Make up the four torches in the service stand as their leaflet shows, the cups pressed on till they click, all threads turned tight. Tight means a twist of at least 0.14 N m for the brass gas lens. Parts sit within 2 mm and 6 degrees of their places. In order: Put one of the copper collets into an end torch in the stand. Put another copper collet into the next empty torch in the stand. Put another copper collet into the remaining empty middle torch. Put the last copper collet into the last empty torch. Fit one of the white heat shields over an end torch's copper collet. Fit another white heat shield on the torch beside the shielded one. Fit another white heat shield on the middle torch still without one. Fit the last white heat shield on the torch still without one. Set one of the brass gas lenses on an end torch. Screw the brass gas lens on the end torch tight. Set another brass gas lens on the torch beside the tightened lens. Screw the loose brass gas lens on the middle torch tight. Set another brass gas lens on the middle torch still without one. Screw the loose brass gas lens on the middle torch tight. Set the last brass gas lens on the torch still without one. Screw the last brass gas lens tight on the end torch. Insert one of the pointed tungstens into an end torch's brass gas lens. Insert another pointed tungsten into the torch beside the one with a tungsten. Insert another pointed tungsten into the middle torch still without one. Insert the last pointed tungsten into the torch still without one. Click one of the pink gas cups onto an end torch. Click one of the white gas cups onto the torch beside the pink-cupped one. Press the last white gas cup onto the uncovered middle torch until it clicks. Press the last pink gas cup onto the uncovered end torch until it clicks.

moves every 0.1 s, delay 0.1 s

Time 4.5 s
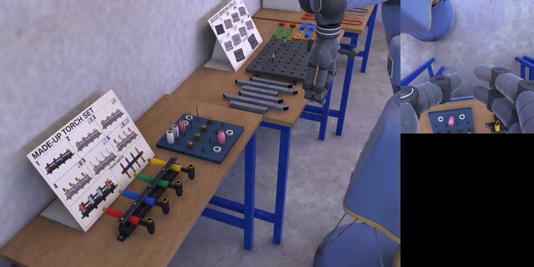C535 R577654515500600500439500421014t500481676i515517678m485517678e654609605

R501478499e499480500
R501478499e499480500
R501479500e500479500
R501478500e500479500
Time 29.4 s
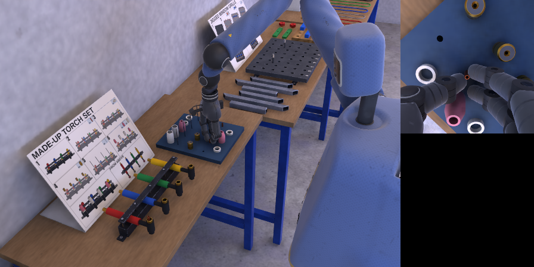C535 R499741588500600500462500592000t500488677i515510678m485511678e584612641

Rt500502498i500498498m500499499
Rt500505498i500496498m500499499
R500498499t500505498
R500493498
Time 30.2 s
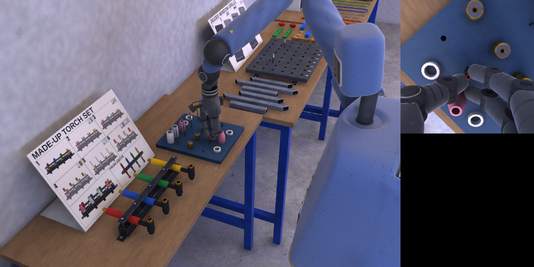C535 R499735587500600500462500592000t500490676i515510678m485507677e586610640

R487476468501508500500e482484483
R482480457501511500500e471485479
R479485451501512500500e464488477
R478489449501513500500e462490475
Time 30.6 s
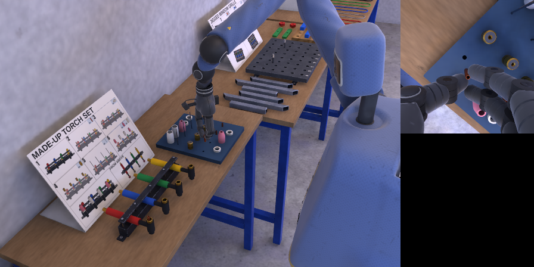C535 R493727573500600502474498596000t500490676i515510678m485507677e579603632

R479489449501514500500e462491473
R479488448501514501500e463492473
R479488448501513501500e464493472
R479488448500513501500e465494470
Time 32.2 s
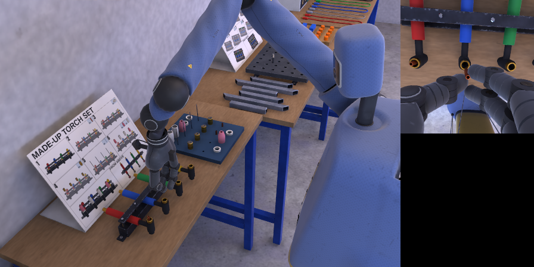C535 R461716494500600509545492589000t500490676i515510678m485507677e525594571

R501510500
R501504499
R501501499
hold
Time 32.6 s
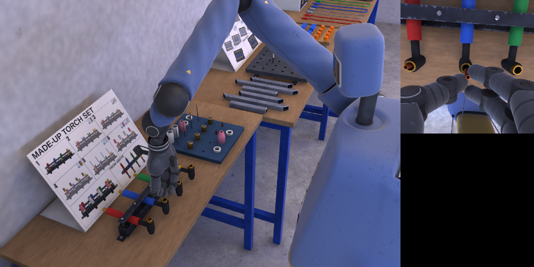C535 R461721494499600508545493589000t500490676i515510678m485507677e522597572

hold
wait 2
R501500499
hold
hold
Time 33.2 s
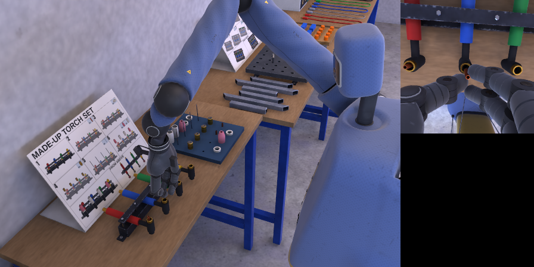C535 R462721494499600508544493589000t500490676i515510678m485507677e522597572

hold
R500506498
R500512498501501500500
R500513498
R500510499
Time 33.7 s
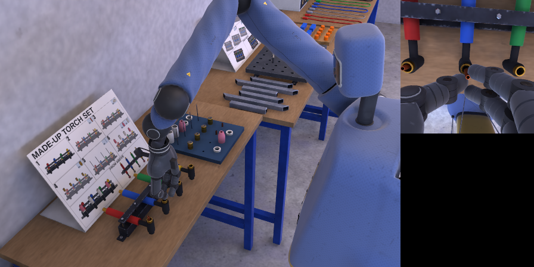C535 R462724494499600509545493589000t500490676i515510678m485507677e521599572

R501508499t500502499i500493497
R501506499
R500503499
hold
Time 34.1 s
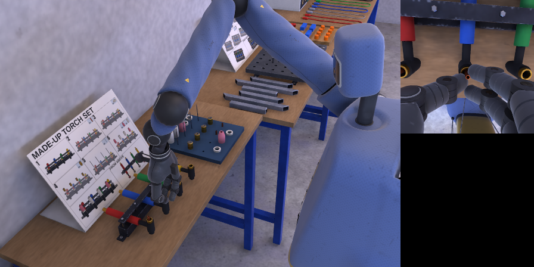C535 R462728494499600509545492589000t500489676i515510678m485507677e519601572

hold
Rt500501500i500497499
Rt500500501i500499500
Rt500498500i500502500m500502500
R500499499t500497500i500503500m500503500
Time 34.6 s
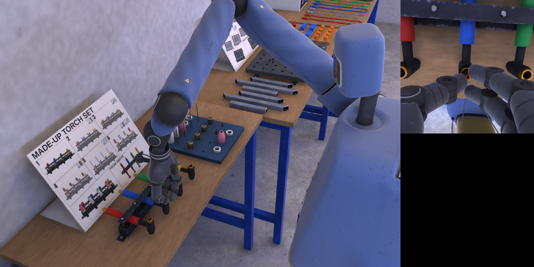C535 R462728494499600509545492589000t500489676i515510678m485507677e519601572

Rt500496500i500504500m500505500
R500498499t500493500i500506500m500508501
R501491499t500493500
R501482499t500496500i500503500m500505501
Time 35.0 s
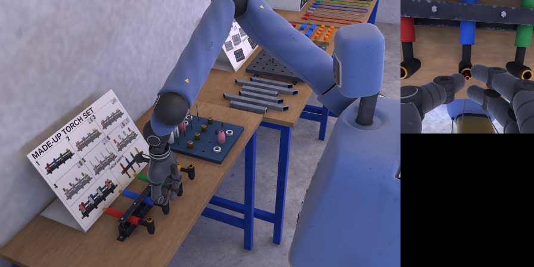C535 R461728494499600509545492589006t500485676i515515678m485512677e519601572

R504473505m500503500
R507471513
R514482528m500501500e523490525
R520496542499499499500e526496539
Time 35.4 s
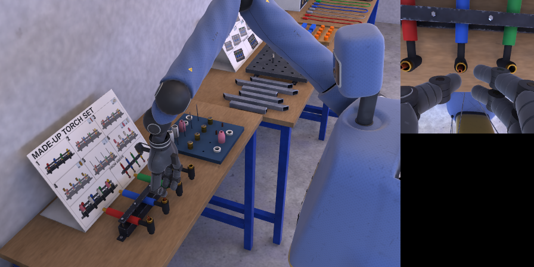C535 R463718497499600509545493589014t500481676i515517678m485517678e525596574

R523504549e527502546
R523505550499500500500e529504546
R523504547499500500500e530505543
R524503547e531505541
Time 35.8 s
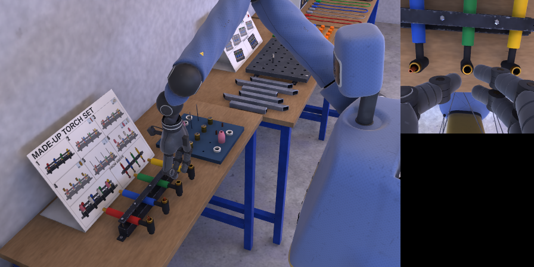C535 R470718514499600507544494589014t500481676i515517678m485517678e536595592

R523504547500500499500e532507540
R522505548499500499500e534508539
R523505548e536508537
R523504548e537509536
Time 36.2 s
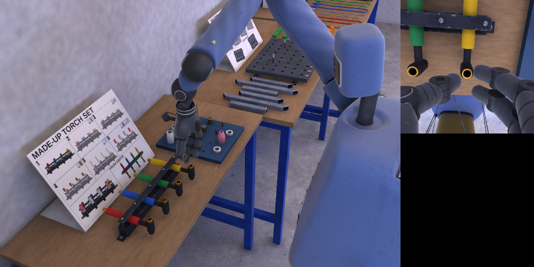C535 R480721538499600505544496590014t500481676i515517678m485517678e551598610

R523504547500500499500e538510534
R523504547e539510532
R523504548500499500500e540511531
R523504548500499500500e542512530
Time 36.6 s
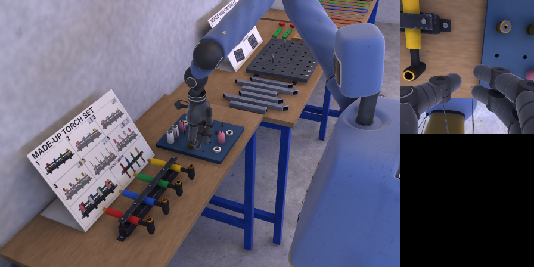C535 R488723557500600504544497590014t500481676i515517678m485517678e567602626

R523504548499500500500e542514527
R523505548e542515525
R523504548500500499500e541515523
R523504547500500499500e540516521
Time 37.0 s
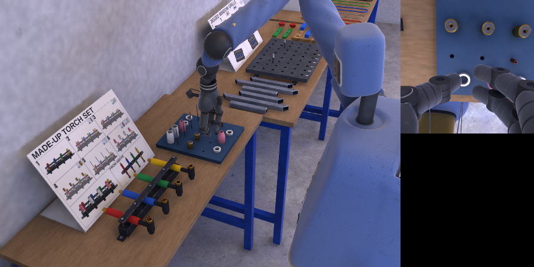C535 R499725581499600502544499590014t500481676i515517678m485517678e586607638

R522504547e541516519
R522504547500500500500e540517517
R521507543e535518515
R518510536500499499500e527517513
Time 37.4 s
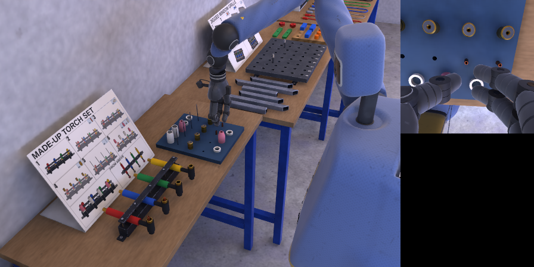C535 R508728602499600500544500590014t500481676i515517678m485517678e604614647

R510513522e513514509
R503513508e502510506
R500509499e498506503
R500504498
